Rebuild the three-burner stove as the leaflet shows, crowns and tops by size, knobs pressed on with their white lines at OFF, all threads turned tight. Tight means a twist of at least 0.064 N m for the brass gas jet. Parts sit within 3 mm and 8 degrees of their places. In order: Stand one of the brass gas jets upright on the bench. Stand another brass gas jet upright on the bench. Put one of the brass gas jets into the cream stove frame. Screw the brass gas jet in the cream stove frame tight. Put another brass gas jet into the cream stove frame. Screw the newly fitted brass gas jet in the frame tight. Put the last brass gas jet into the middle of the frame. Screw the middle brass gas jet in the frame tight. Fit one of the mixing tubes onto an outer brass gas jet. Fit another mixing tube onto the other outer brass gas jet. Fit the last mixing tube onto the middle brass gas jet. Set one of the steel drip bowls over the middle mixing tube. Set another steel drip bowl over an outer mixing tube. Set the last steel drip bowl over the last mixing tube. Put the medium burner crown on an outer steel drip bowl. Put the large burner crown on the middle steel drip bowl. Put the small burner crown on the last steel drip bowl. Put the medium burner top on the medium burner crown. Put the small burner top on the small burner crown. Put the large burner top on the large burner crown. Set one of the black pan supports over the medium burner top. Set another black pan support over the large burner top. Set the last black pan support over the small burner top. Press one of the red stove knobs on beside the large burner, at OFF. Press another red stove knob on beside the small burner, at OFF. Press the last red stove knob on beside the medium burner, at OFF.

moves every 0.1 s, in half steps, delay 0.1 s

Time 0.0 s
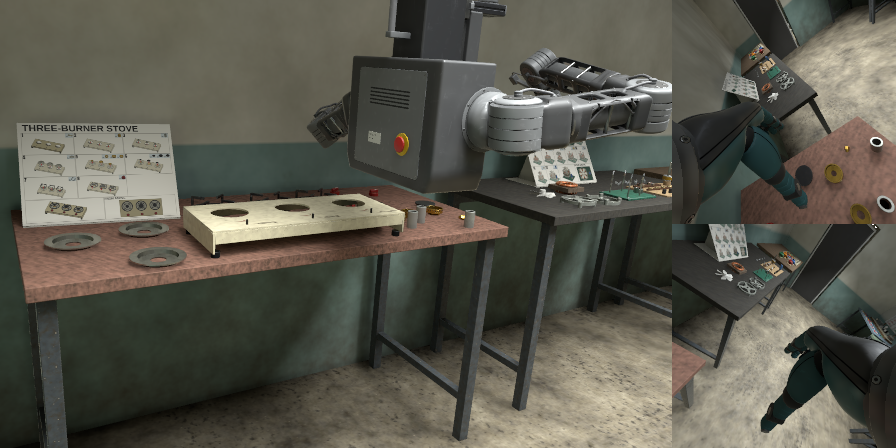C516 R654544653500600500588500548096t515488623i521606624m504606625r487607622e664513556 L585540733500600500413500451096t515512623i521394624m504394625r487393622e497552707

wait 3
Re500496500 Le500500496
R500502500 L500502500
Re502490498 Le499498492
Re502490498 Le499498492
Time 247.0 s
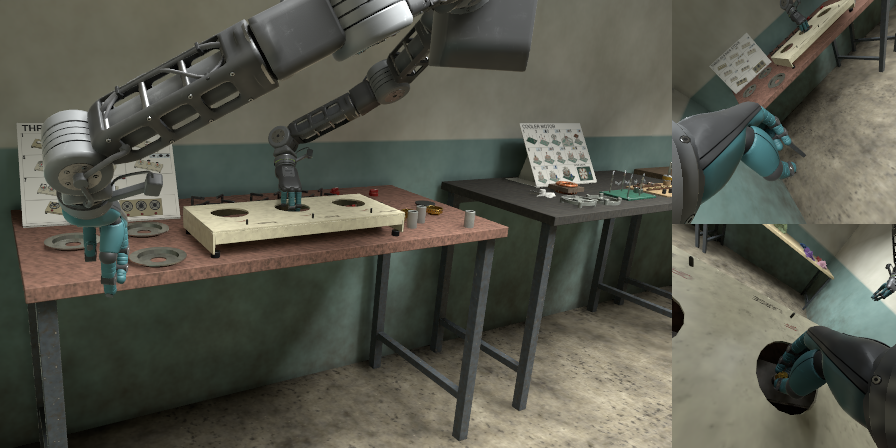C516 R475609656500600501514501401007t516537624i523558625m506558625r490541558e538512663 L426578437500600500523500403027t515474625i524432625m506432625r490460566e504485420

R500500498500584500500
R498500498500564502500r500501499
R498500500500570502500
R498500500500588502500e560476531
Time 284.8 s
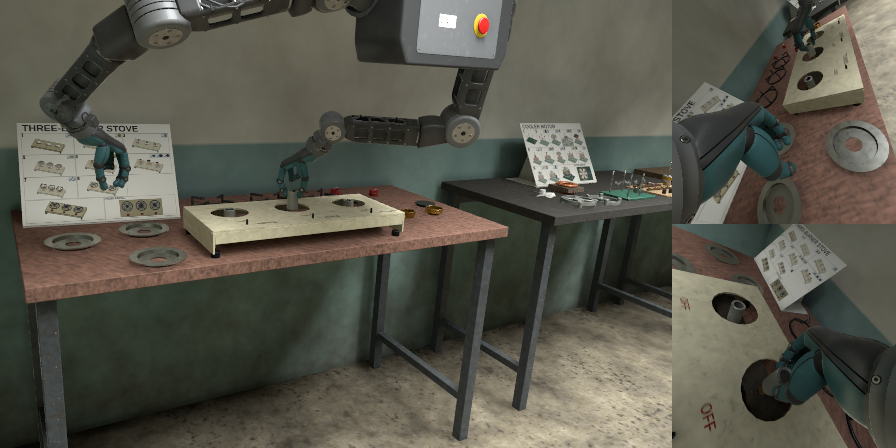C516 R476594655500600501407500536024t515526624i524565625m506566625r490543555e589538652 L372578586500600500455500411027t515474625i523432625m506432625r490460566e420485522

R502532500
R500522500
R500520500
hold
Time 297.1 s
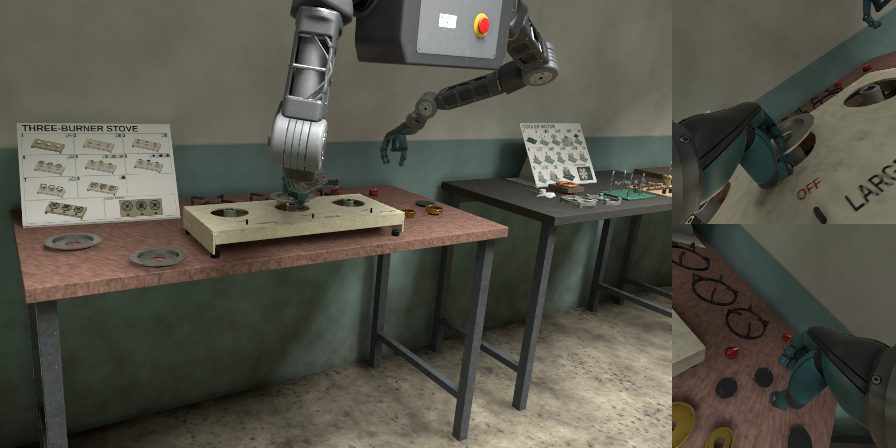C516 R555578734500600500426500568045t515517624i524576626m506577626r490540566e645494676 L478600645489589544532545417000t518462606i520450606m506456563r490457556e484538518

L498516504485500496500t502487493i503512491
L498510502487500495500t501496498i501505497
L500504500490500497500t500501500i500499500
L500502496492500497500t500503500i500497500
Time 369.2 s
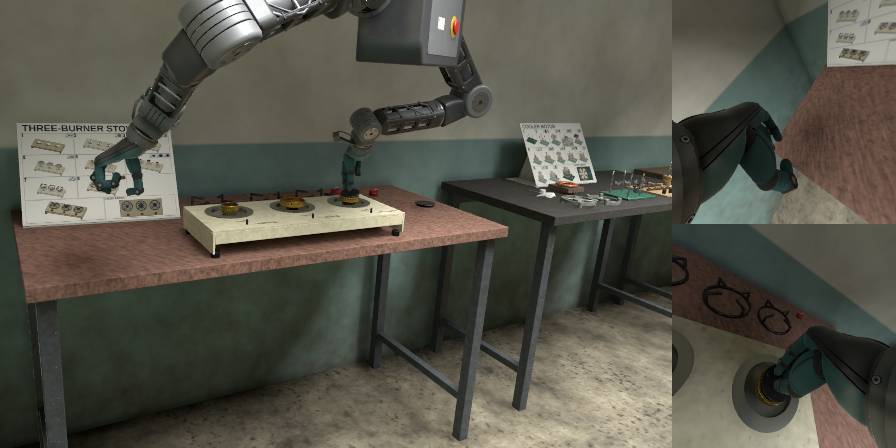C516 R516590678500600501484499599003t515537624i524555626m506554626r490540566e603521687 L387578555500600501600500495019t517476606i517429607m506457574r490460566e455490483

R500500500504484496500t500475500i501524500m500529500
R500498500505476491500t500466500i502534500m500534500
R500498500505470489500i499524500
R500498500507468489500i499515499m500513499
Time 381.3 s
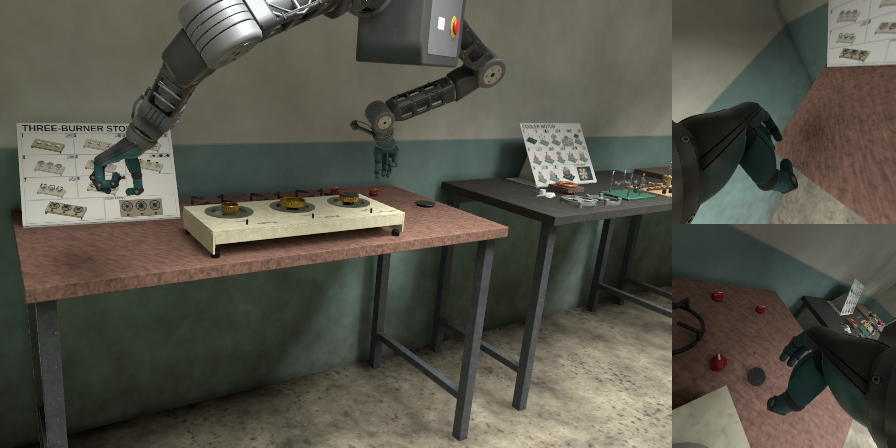C516 R544587712499600500546500589060t515509625i524584625m507584626r490540566e613498701 L386578555500600501600500495019t517476606i517429607m506457574r490460566e455490483

R521564526500530500500e491544471
R514588518500522500500e480554470
R507590509500516500500e474556471
R502570502500512500500e477546477
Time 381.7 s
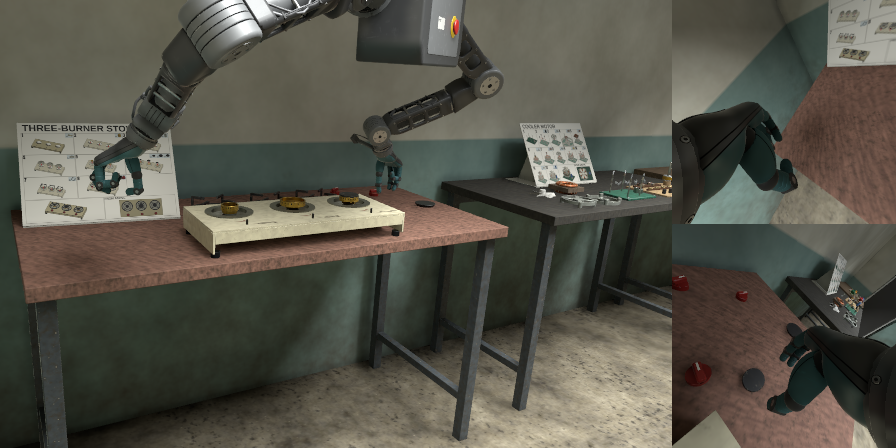C516 R548601717499600500563501578060t515509625i524584625m507584626r490540566e612506695 L386578555499600501600501495019t517476606i517429607m506457574r490460566e455490483

R500538500
R500514500
hold
hold
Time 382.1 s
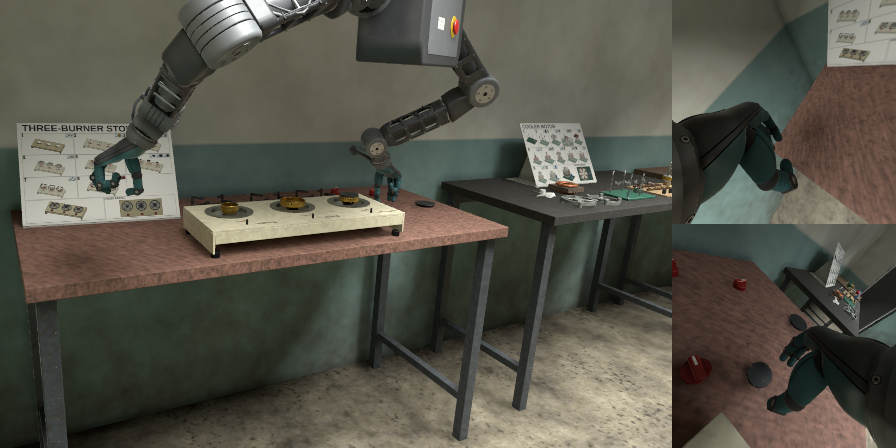C516 R548608717499600500566501575060t515509625i524584625m507584626r490540566e609512692 L387578555500600501600500495019t517476606i517429607m506457574r490460566e455490483

R498502502
R493512513
R486526522502500500500
R485536526
R485538524
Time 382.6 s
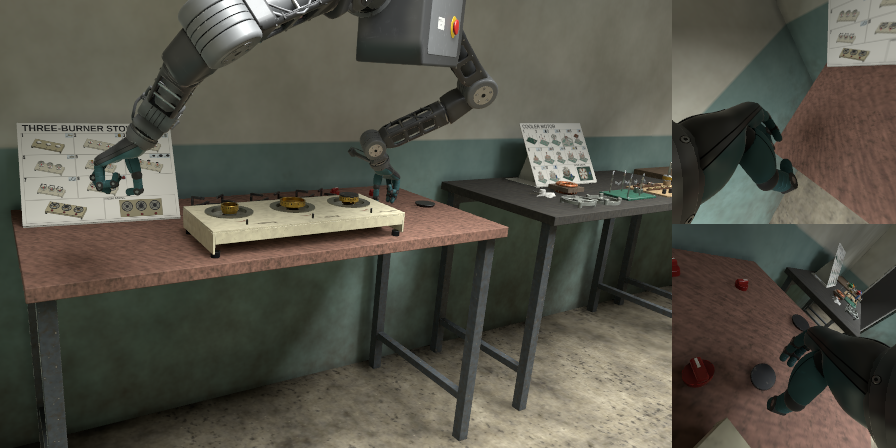C516 R547610719499600500566500575060t515509625i524584625m507584626r490540566e607514692 L387578555500600501600500495019t517476606i517429607m506457574r490460566e455490483

R490536517
R493530511
R498520502
hold
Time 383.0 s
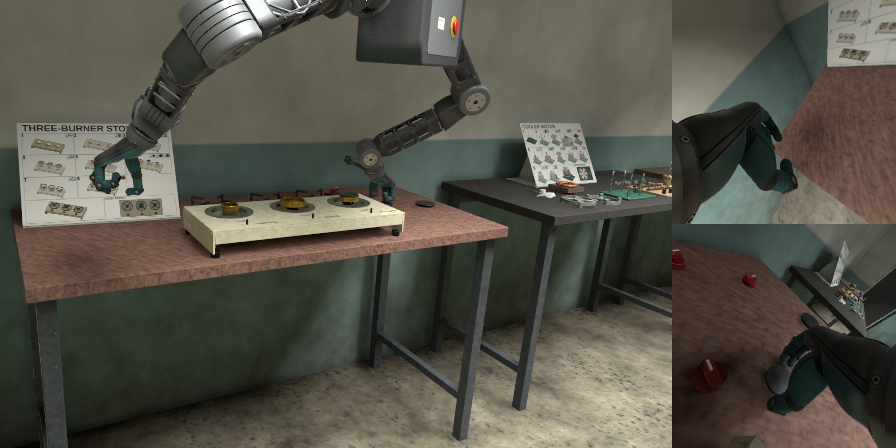C516 R545617723500600500566500575060t515509625i524584625m507584626r490540566e602519691 L386578555499600501600501495019t517476606i517429607m506457574r490460566e455490483

hold
Rt500504500i500495500m500495500
hold
Ri500495500m500495500
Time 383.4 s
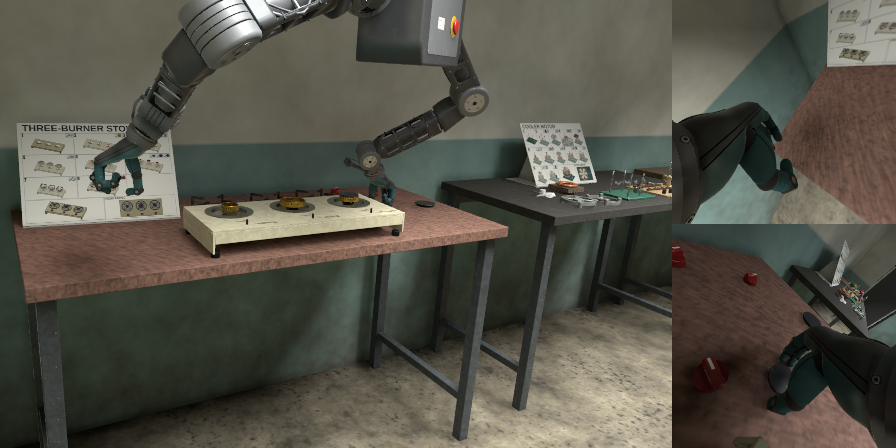C516 R545618723500600501566500575056t515511625i524582625m507582625r490540566e602519691 L386578555500600501600500495019t517476606i517429607m506457574r490460566e455490483

Rt500504500i500495500m500495500
Rt500504500i500495500m500495500
Ri500495500m500495500
Rt500504500i500495500m499500500
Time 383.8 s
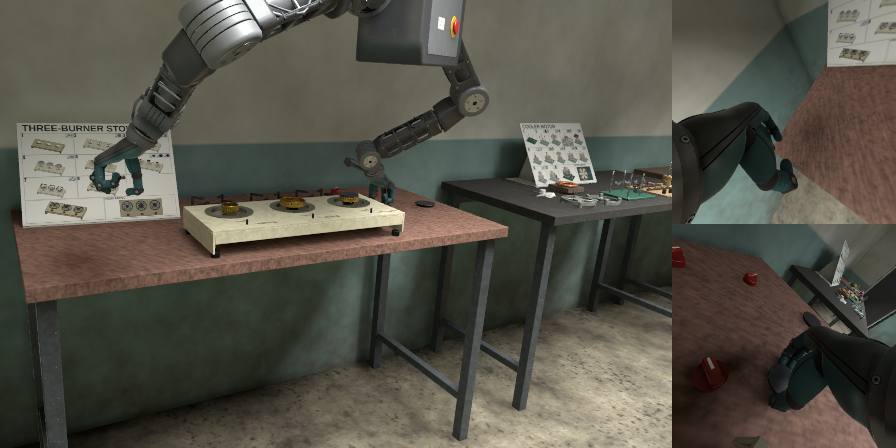C516 R545618723499600501566500575046t515515625i524576625m506576625r490540566e602519691 L386578555500600501600500495019t517476606i517429607m506457574r490460566e455490483

Rt500504500i500495500m500501500
Rt500501500i500499500m500499500
Rt500506499i499497499m500496499r500500499
Rt501512498i499495499m500493499r500500497
Rt501515497i499493498m500493498
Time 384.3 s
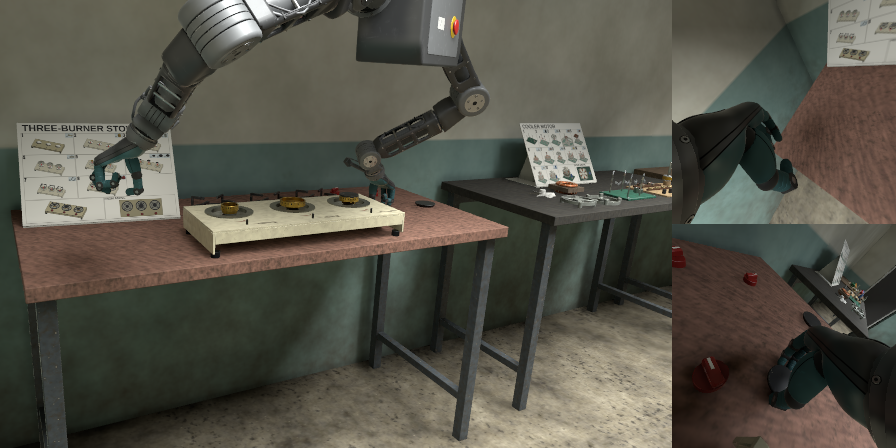C516 R545618723499600501566500575044t515516625i524574625m506575625r490540566e602519691 L386578555500600501600500495019t517476606i517429607m506457574r490460566e455490483

Ri499493499r500500497
R500492500t501515497i499492498m500492498r500500497
R500482500i499492499
R500476500r500500497
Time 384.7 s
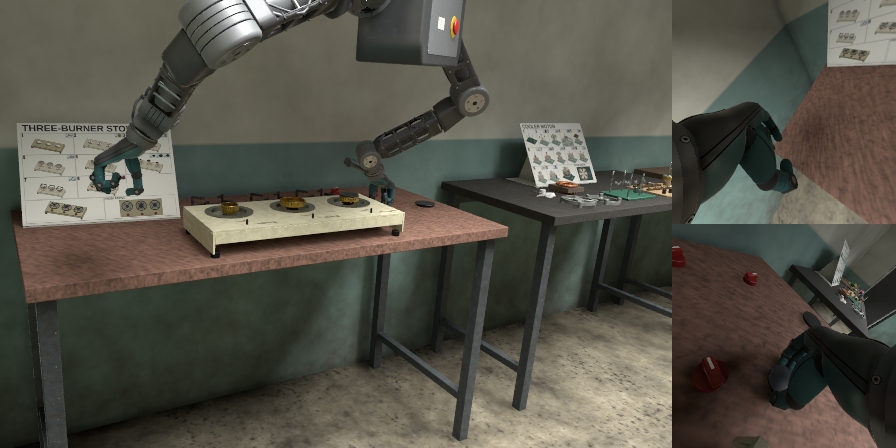C516 R545618722499600501566500575041t515517624i524573625m506574625r490540561e603519691 L386578555500600501600500495019t517476606i517429607m506457574r490460566e455490483

R500478500
R500486502r500501497
hold
R500498500
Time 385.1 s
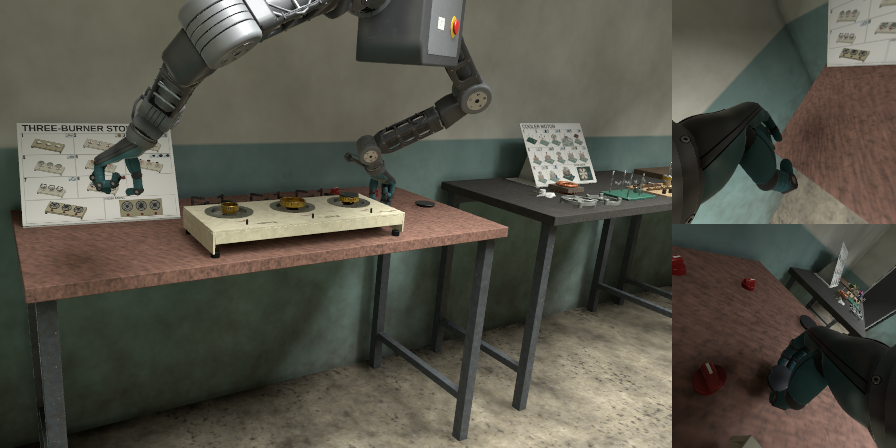C516 R545614723499600501566500575041t515517624i524573625m506574625r490541559e604517691 L386578555500600501600500495019t517476606i517429607m506457574r490460566e455490483

Rt500515498r500501498
hold
R500486500500498500500e503488512
R500458500500494500500e514472520
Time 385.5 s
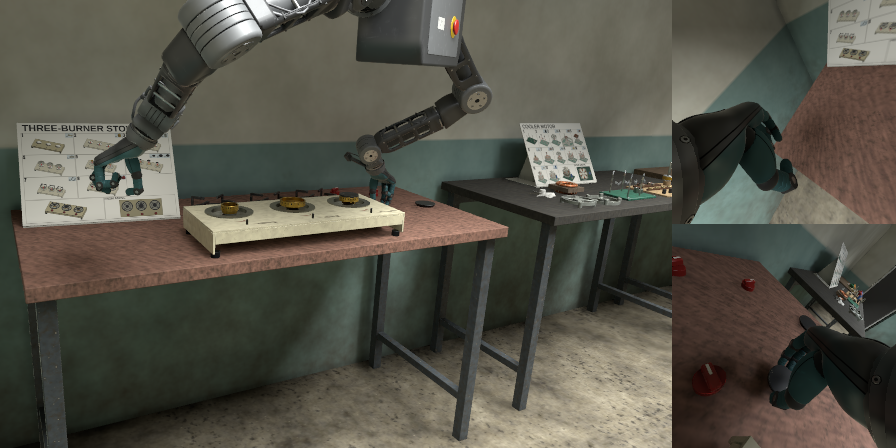C516 R545614723499600501566500575041t515517624i524573625m506574625r490542556e604517692 L386578555500600501600500495019t517476606i517429607m506457574r490460566e455490483

R500426500500490500500e525454527
R496404496500486500500e530442533
R484400488500480500500e524442535
R469412475500474500500e510456531
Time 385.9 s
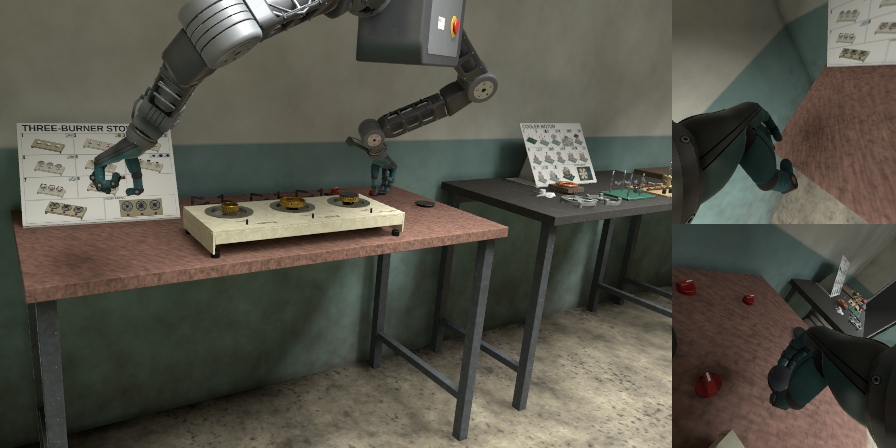C516 R543596721499600501558500581041t515517624i524573625m506574625r490542556e609506698 L387578555500600501600500495019t517476606i517429607m506457574r490460566e455490483

R453436463500470500500e495480525
R442460452500466500500e482500518
R431478446500462500500e471522511
R422490439500460500500e462538500
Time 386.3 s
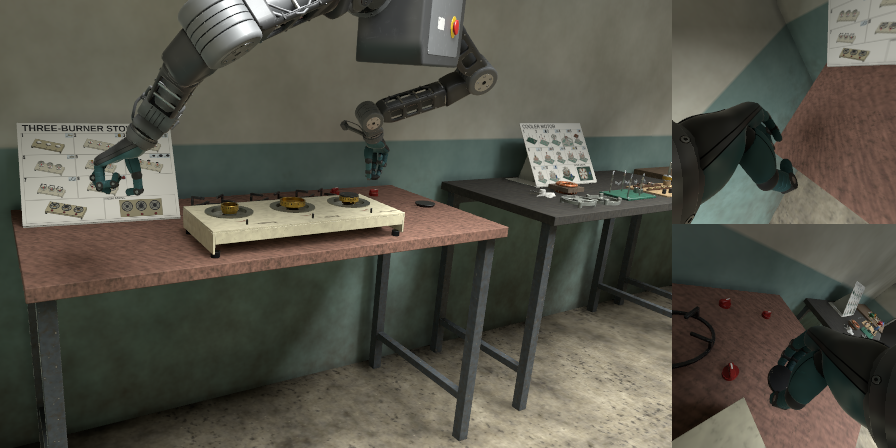C516 R535587714499600501541500591041t515517624i524573625m506574625r490542556e608504702 L387578555500600501600500495019t517476606i517429607m506457574r490460566e455490483

R416498433500460500500e457552493
R413500432500460500500e452556488
R415500431500460500500e452554486
R415498431500460500500t502515497r500501500e450550484
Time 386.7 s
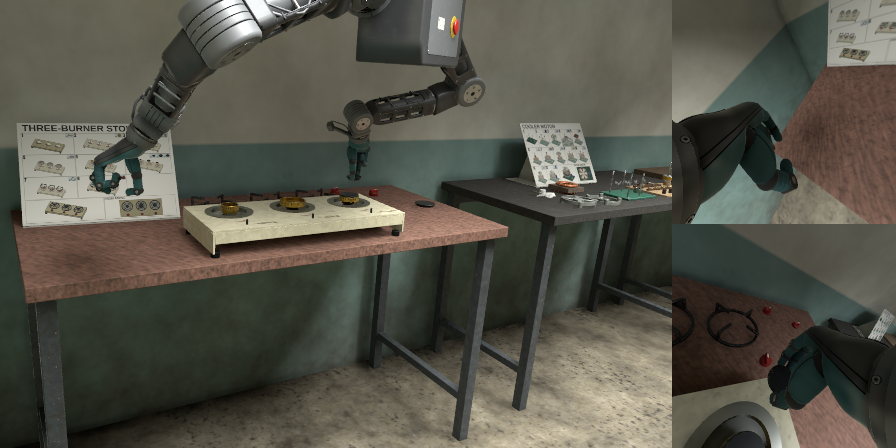C516 R518586701500600501514499599041t515517624i524573625m506574625r490542556e600513701 L387578555500600500600500495019t517476606i517429607m506457574r490460566e455490483

R415500431498460500500e448548482
R415500431498462500500e446546482
R416500433500462500500
R415498431500460502500
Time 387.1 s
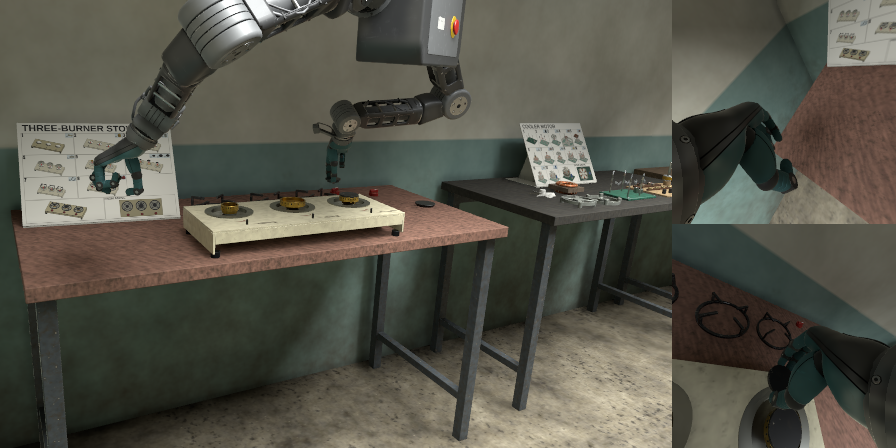C516 R502586687500600501487499599041t515517624i524573625m506574625r490543556e589523697 L387578555500600501600501495019t517476606i517429607m506457574r490460566e455490483

R413500432500460502500
R415500431498460500500
R415500431498460500500e434528484
R415498431498460500500e432522486
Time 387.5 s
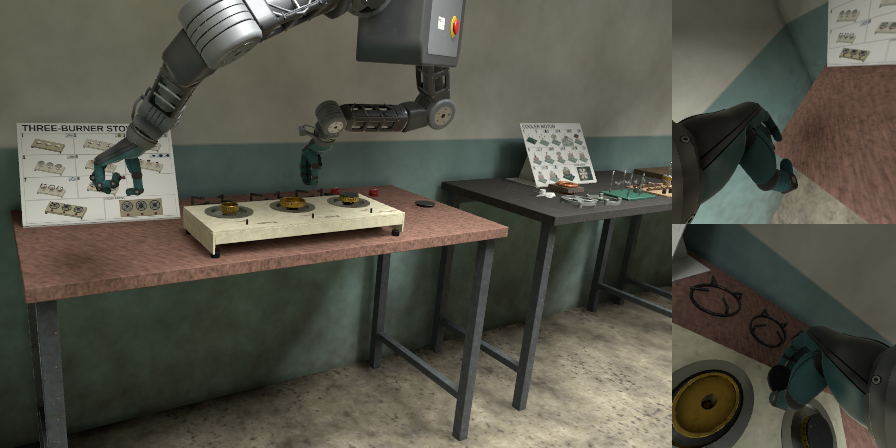C516 R484586673500600501461499592041t515517624i524573625m506574625r490543556e577531692 L386578555499600500600501495019t517476606i517429607m506457574r490460566e455490483

R416498433500460500500e430520484
R416498433500460500500e431518482
R416500433500460502500e429514480
R416498433498460502500e429510480
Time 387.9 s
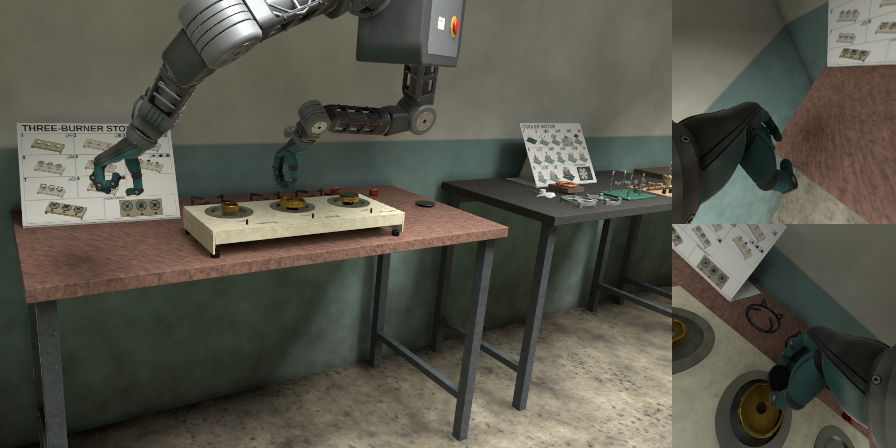C516 R468586659500600501437499578041t516517624i524573625m506574625r490543556e563535689 L386578555499600500600501495019t517476606i517429607m506457574r490460566e455490483

R415498431498460500500e427508478
R415498431500460500500e425504477
R415498431500462500500e425500477
R416498433498462500500
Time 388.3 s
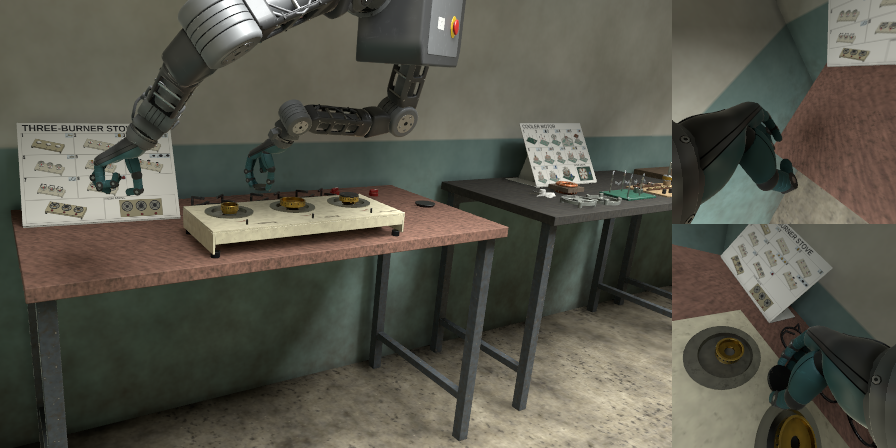C516 R451586645500600502418499557041t516517624i524573625m506574625r490543556e548537684 L387578555499600500600501495019t517476606i517429607m506457574r490460566e455490483

R420502437498460500500
R431506446500460502500
R451514461500462502500
R476518481500466500500
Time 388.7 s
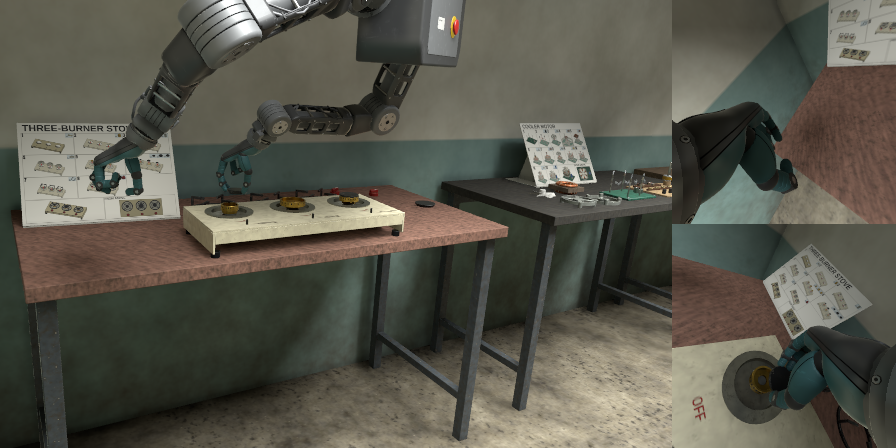C516 R435588632499600501405499530041t516517624i524572625m506574625r490543556e533535679 L386578555499600500600501495019t517476606i517429607m506457574r490460566e455490483

R493518495498476500500
hold
hold
R500500500500500500500t500515498
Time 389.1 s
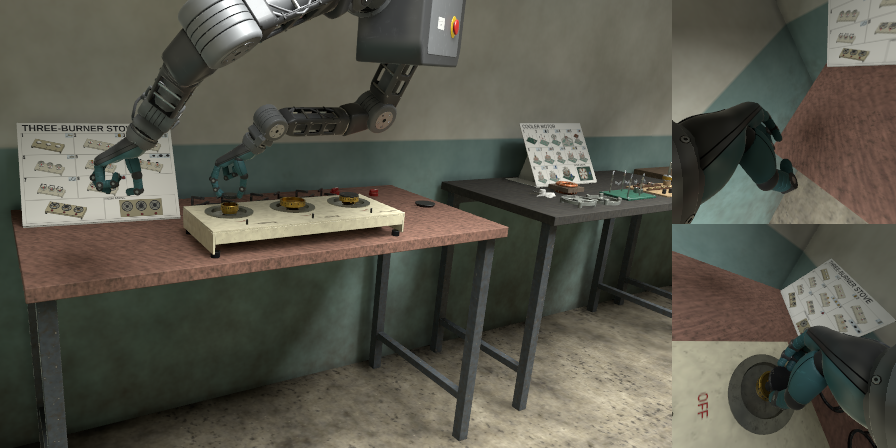C516 R434590632499600501402499520041t516517624i524572625m506574625r490543556e532535681 L387578555500600501600500495019t517476606i517429607m506457574r490460566e455490483

hold
R500502500
R500510496506500499500
R497520492512500499500
R497522490512500501500
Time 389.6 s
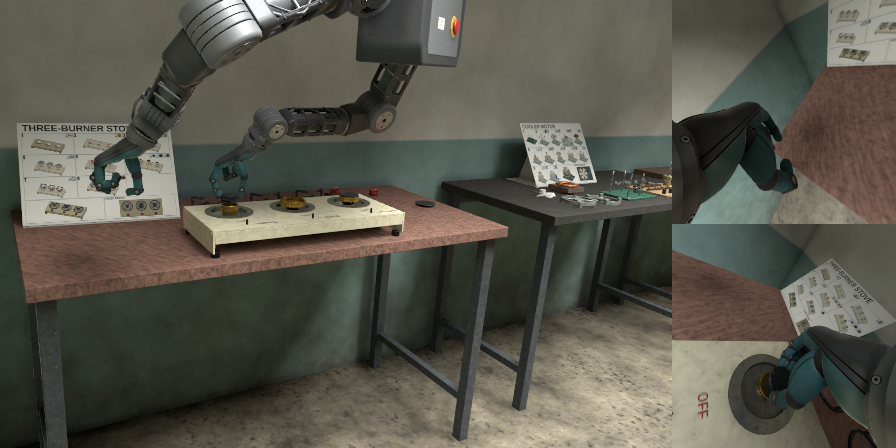C516 R434592631500600503402499519041t516517624i524572625m506574625r490543556e531535679 L387578555500600501600500495019t517476606i517429607m506457574r490460566e455490483

R497518494
R502514498
R500512502e494498501
hold
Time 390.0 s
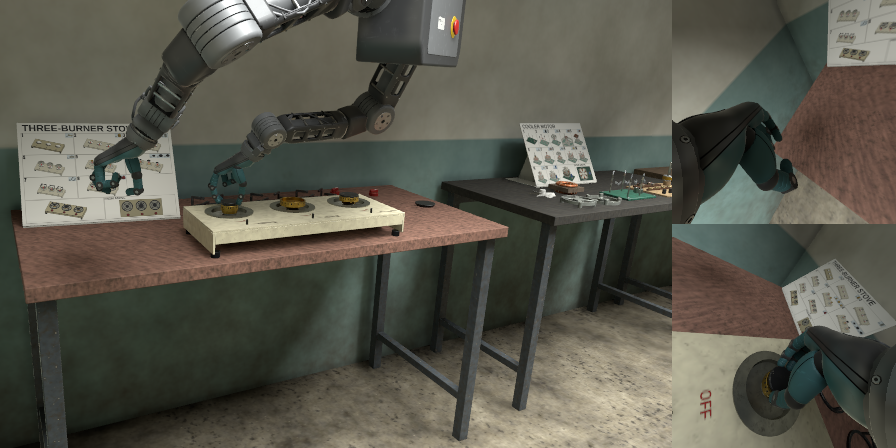C516 R434595631499600508402498519041t516517624i524572625m506574625r490543556e530535677 L387578555500600501600500495019t517476606i517429607m506457574r490460566e455490483

hold
hold
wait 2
R500502500
R500504498t499511498i500495499m500494499
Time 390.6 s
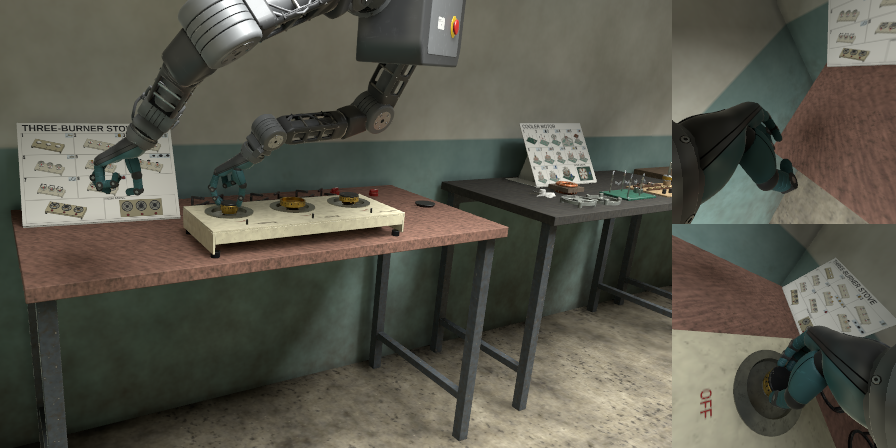C516 R433596631499600508402498520041t516517624i524572625m506574625r490543556e530535678 L387578555500600501600500495019t517476606i517429607m506457574r490460566e455490483

Rt500504500i500498500m500498500
R500502500502500500500t500499500i500501500m500501500
Rt501497500i500504500m500503500
Rt501495500i500506500m500505500
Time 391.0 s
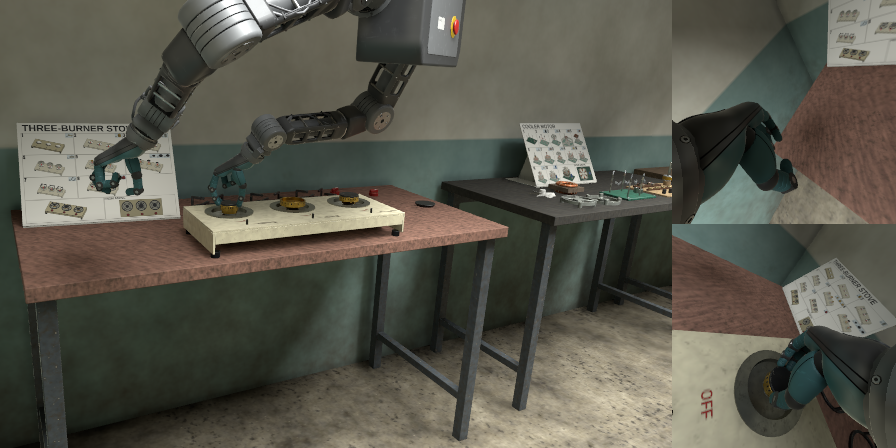C516 R433596630499600508402498520042t515516625i524572625m506574626r490543556e530535677 L386578555500600501600500495019t517476606i517429607m506457574r490460566e455490483

Rt500494500i500509500m500507500r500498504
Rt500497500i500506500m500505500r500499505
Rt499500500m500502500r500499505
R500496500t500499500i500504500m500503500r500499506
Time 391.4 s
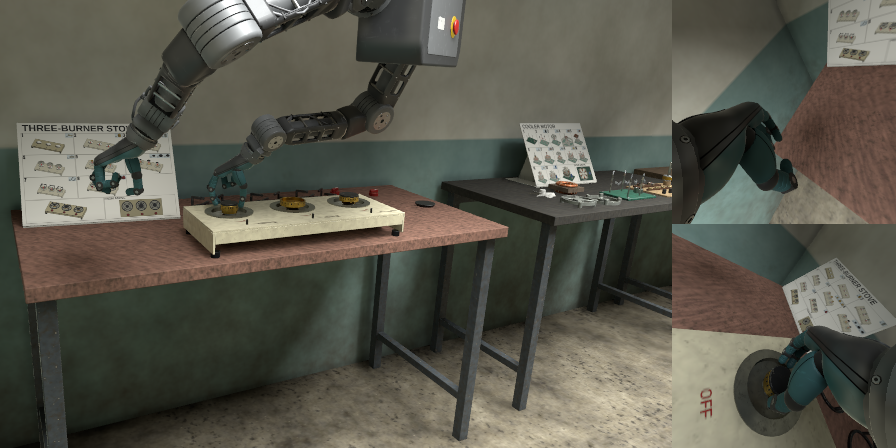C516 R433596631499600508402498520055t515511625i524580625m506581626r490542559e530535677 L386578555500600501600500495019t517476606i517429607m506457574r490460566e455490483

R503478506500502500500
R508462517500508500500t500495500i500506500m500505500r500499504
R523470546498520500500t500486500i500514500m500514500
R537490574498532500500
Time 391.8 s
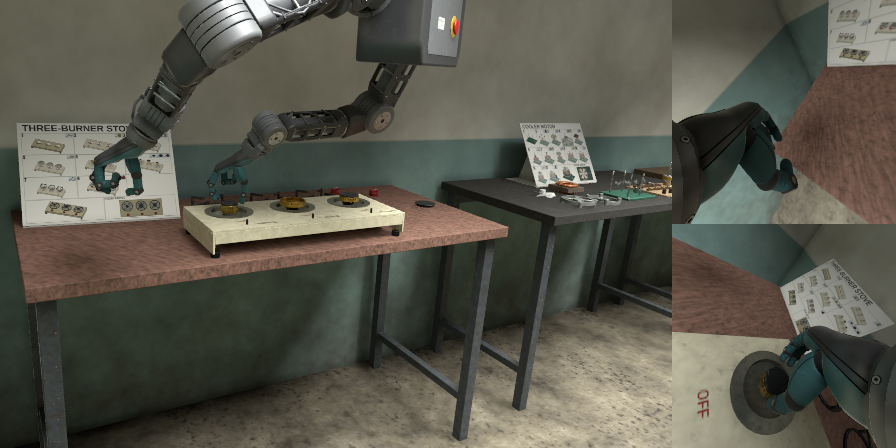C516 R434592632499600508402497521060t515509625i524585625m506584626r490541565e531535679 L386578555500600501600500495019t517476606i517429607m506457574r490460566e455490483

R545506593500540500500e550502532
R545508595500542500500e548500531
R543508596500542500500e548498529
R547510595500540500500e547498527
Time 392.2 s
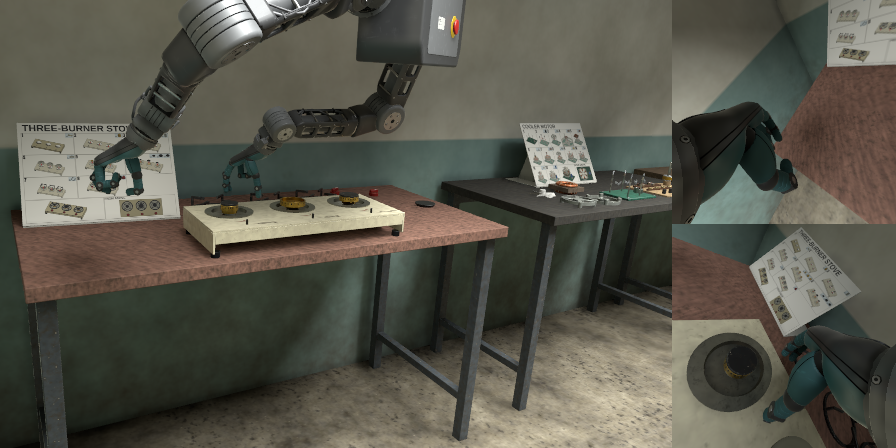C516 R443592651501600507412498548086t515496625i524597625m507597626r490540566e542535686 L386578555500600501600500495019t517476606i517429607m506457574r490460566e455490483

R547510595500540500500e545496525
R547508593498540500500e545496523
R549508591498542500500e543494519
R553510588500542500500e542494517
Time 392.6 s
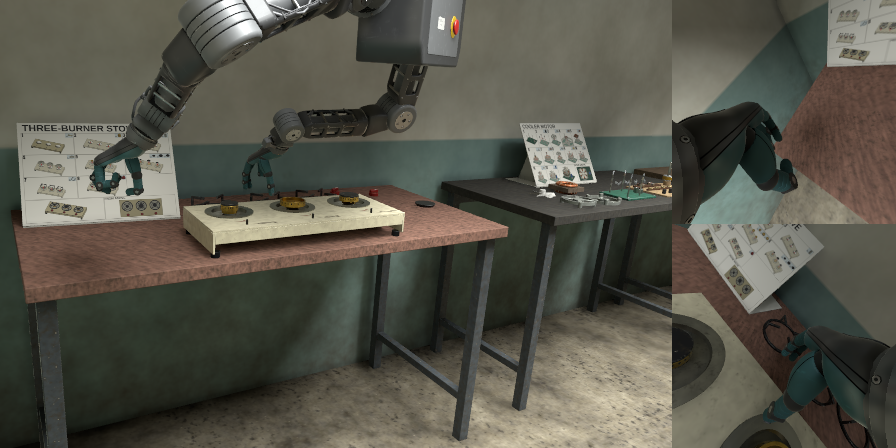C516 R451593667502600506427498568086t515496624i524597625m507597626r490540566e549534690 L386578555500600501600500495019t517476606i517429607m506457574r490460566e455490483

R554510584500542500500e540492515
R558510580500540500500
R559508576500540500500
R561508573500540500500
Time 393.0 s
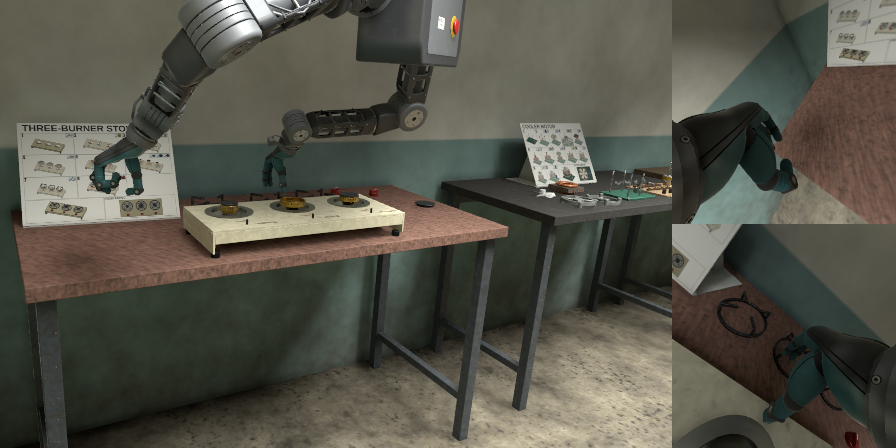C516 R464595686503600504452498588086t515496624i524597625m507597626r490540566e560533694 L386578555500600501600500495019t517476606i517429607m506457574r490460566e455490483

R563508571500542500500
R565510571500542500500
R566510569500542500500e536488512
R566508569500540500500
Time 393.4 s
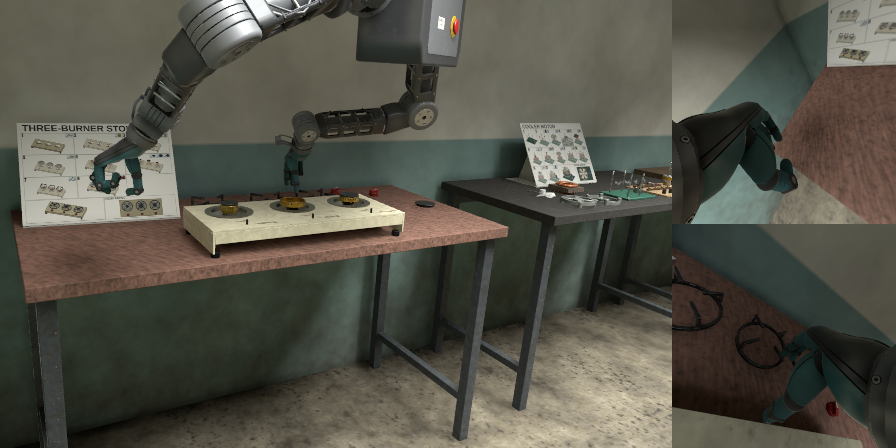C516 R474597699504600502475499597086t515496624i524597625m507597626r490540566e567532695 L386578555500600501600500495019t517476606i517429607m506457574r490460566e455490483

R568508566500540500500
R570508564500540500500
R573510560500542500500
R575508558502542500500
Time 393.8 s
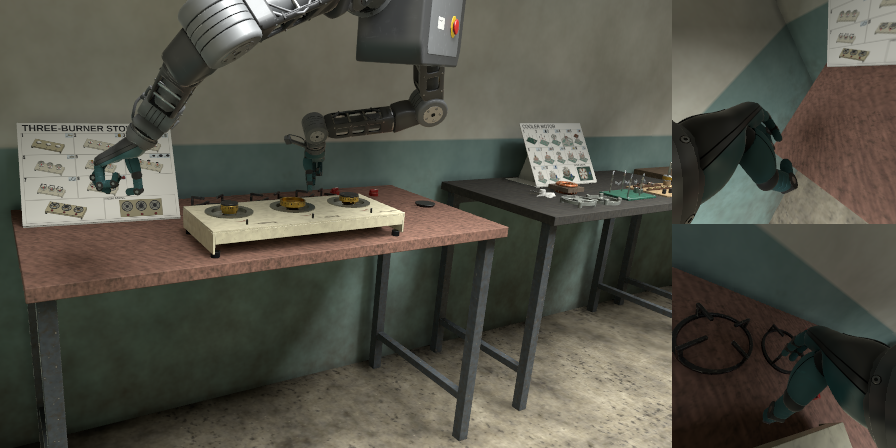C516 R490599714504600501507499600086t515496624i524597625m507597626r490540566e576528697 L387578555500600501600500495019t517476606i517429607m506457574r490460566e455490483

R577510553502542500500e537486504
R581510551500540500500
R584508548500540500500
R584508545500540500500
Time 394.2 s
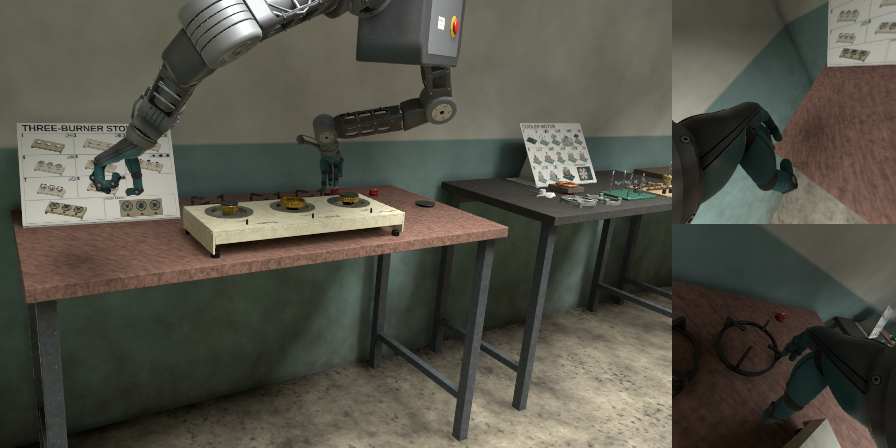C516 R503600724503600500532499595086t515496624i524597625m507597626r490540566e582526697 L386578555500600501600500495019t517476606i517429607m506457574r490460566e455490483

R584508545502542500500
R586510544500542500500
R588508542500542500500e534484496
R587508540500540500500e534484496
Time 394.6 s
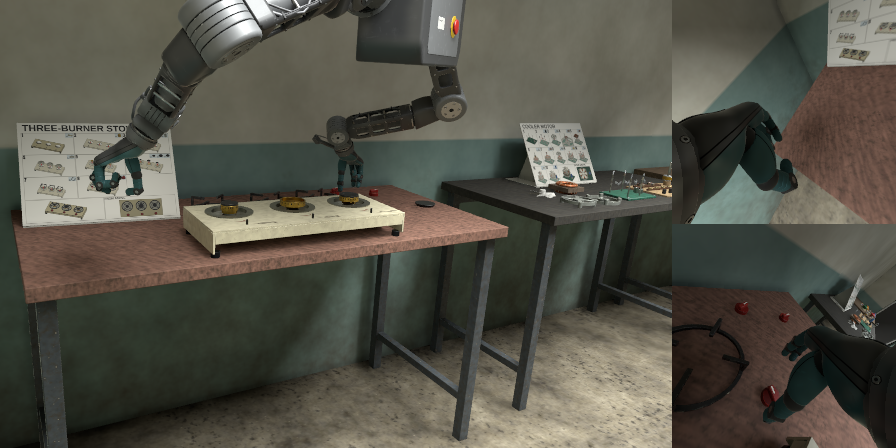C516 R520602733502600499557499582086t515496624i524597625m507597626r490540566e589524696 L386578555500600501600500495019t517476606i517429607m506457574r490460566e455490483

R589508538502540500500e533486492
R593510533502540500500e533488486
R598510529500540500500e534488484
R600508527500540500500e534488482
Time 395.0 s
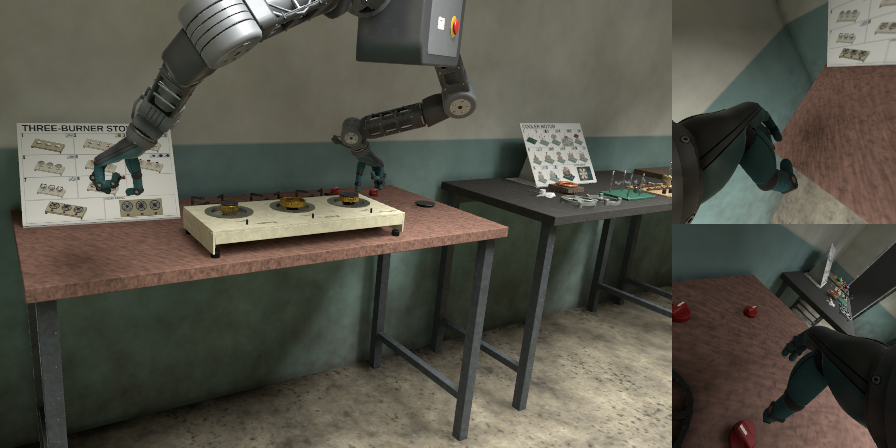C516 R538604740501600499578500563086t515496624i524597625m507597626r490540566e596521694 L387578555500600501600500495019t517476606i517429607m506457574r490460566e455490483

R601508522502542500500e534490480
R603508520502542500500e530490480
R603508520502542500500e528490481
R603508522500540500500
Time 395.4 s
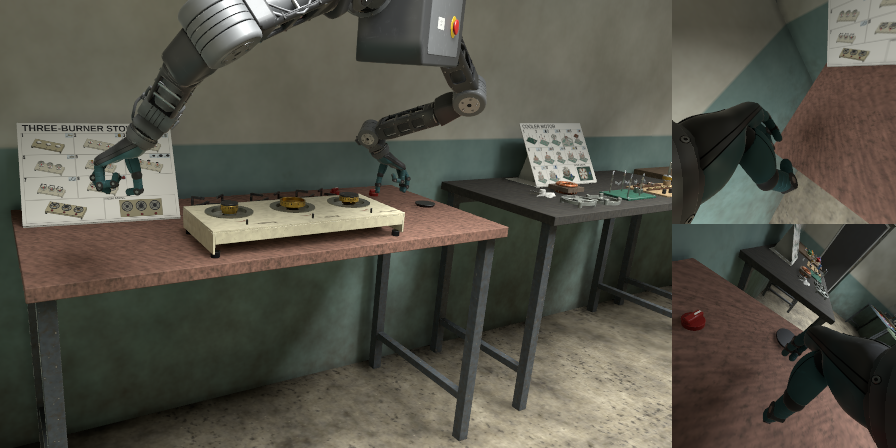C516 R558605745500600499592500538086t515496624i524597625m507597626r490540566e603519690 L386578555500600501600500495019t517476606i517429607m506457574r490460566e455490483

R603508520500540500500
R601508518500540500500
R589508518502536500500
R572506514502528498500
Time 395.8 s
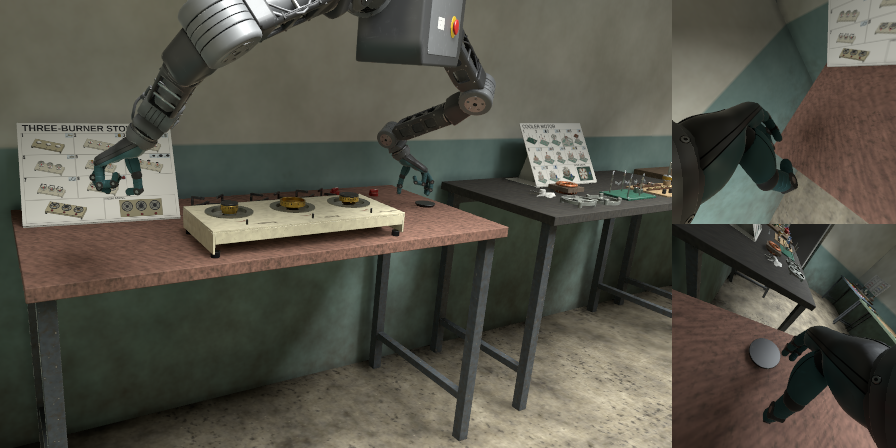C516 R579607750500600499599501511086t515496624i524597625m507597626r490540566e607517687 L386578555500600501600500495019t517476606i517429607m506457574r490460566e455490483

R541504509502516498500
hold
R500500500500500500500
hold
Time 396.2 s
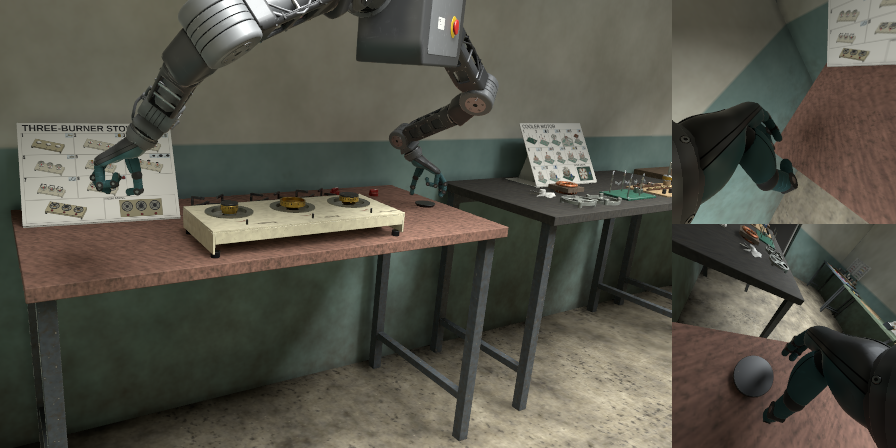C516 R589608752500600500600500497086t515496625i524597625m507597626r490540566e608517685 L387578555500600501600500495019t517476606i517429607m506457574r490460566e455490483

hold
R502514516
R504530532
R505538540502500502500e467510530
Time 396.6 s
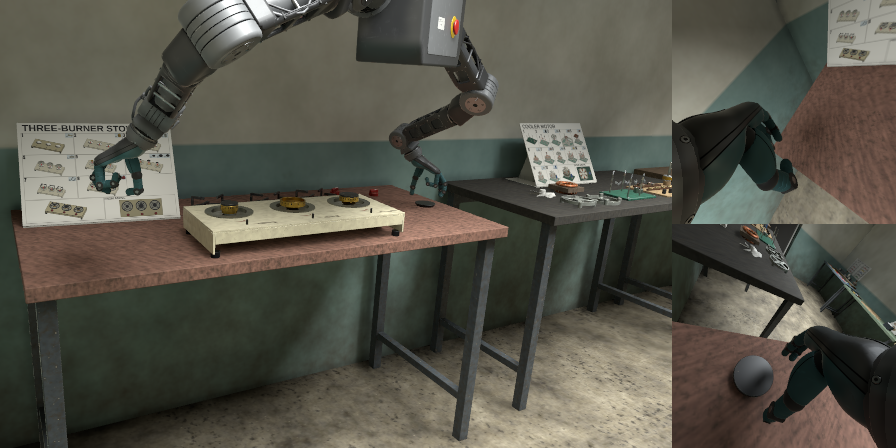C516 R589609752500600500600500498086t515496625i524597625m507597626r490540566e607518686 L387578555500600501600500495019t517476606i517429607m506457574r490460566e455490483

R504538538
R505538524
R501534512
R500520504
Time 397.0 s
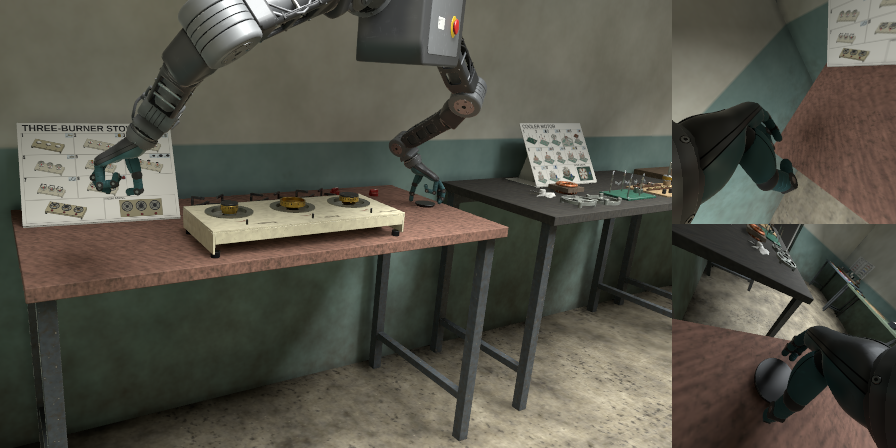C516 R590616760499600501600501498086t515496625i524597625m507597626r490540566e600520691 L387578555500600501600500495019t517476606i517429607m506457574r490460566e455490483

hold
hold
R500504498t500505500i500495500m501495500
hold
Rm501495500
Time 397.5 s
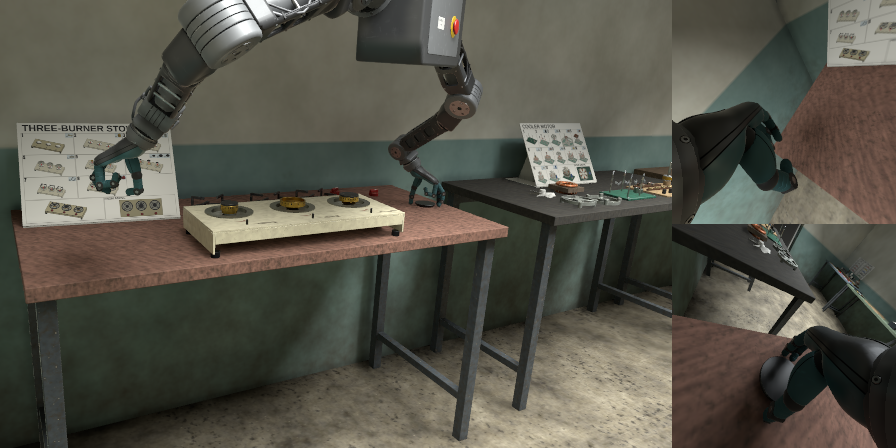C516 R590618760500600501600500497082t515499625i524595626m506596625r490540566e598521692 L387578555500600501600500495019t517476606i517429607m506457574r490460566e455490483

R498504498500498502500t500504500i500495500m500494501
Rt500505500
Ri500495500
R496504498t500505500i500495500m500495500
